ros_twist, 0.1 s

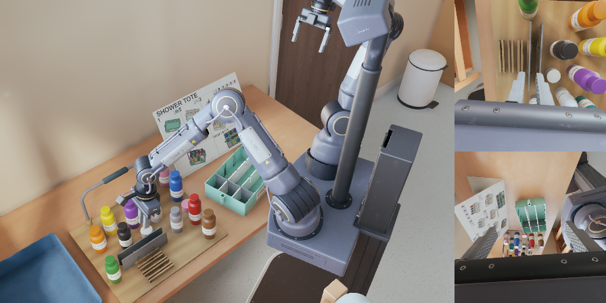R 279 -442 471, 8 38 -92, -98 21 0, 110. L 504 376 190, 7 17 -98, 91 -42 0, 17. Base. Camera -168 1067 1412, 33 -63 -70, -89 -46 0

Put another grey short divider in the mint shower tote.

right_twist: {linear: {x: 0.000, y: 0.000, z: 0.000}, angular: {x: 0.00, y: 0.00, z: 0.00}}
right_gripper: {position: 0.110}
left_twist: {linear: {x: 0.012, y: 0.044, z: 0.002}, angular: {x: -0.01, y: -0.01, z: 0.13}}
left_gripper: {position: 0.017}
cmd_vel: {linear: {x: 0.000, y: 0.000}, angular: {z: 0.00}}
